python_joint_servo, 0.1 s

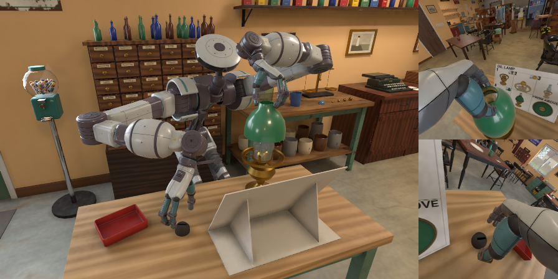R joints 121 75 -87 118 53 -101 106, 671 -485 77, 0 0 -100, 41 -91 0, 85, tips 21 5 153, 30 110 155, 6 110 155. L joints 152 25 -78 116 78 -105 125, 631 -79 406, 20 -30 -93, -86 -51 -2, 55, tips 21 -19 153, 29 -94 155, 5 -95 154. Torso joints 287. Camera 1325 -767 676, -78 48 -41, 52 85 -1
right.servo_j([2.116, 1.303, -1.512, 2.059, 0.924, -1.767, 1.844])
right.gripper.move(0.085)
right.move_thumb(0.021, 0.005, 0.153)
right.move_index(0.030, 0.110, 0.155)
right.move_middle(0.006, 0.110, 0.155)
left.servo_j([2.657, 0.429, -1.367, 2.032, 1.369, -1.829, 2.187])
left.gripper.move(0.055)
left.move_thumb(0.021, -0.019, 0.153)
left.move_index(0.029, -0.094, 0.155)
left.move_middle(0.005, -0.095, 0.154)
torso.move(0.287)

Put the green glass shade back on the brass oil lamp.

right.servo_j([2.116, 1.303, -1.512, 2.060, 0.924, -1.768, 1.844])
right.move_thumb(0.021, 0.006, 0.153)
right.move_middle(0.005, 0.110, 0.155)
left.servo_j([2.631, 0.437, -1.404, 2.077, 1.337, -1.805, 2.228])
left.gripper.move(0.040)
left.move_thumb(0.024, -0.045, 0.149)
left.move_index(0.029, -0.076, 0.152)
left.move_middle(0.006, -0.087, 0.153)
